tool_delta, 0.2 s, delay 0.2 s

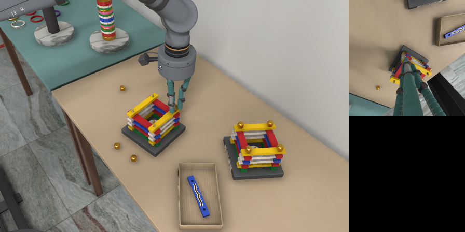R 24 641 646, 0 100 0, 57 0 -82, 17. Camera 760, 3 73 68, 100 -4 0

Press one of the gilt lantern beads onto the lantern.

R500500505500500500492
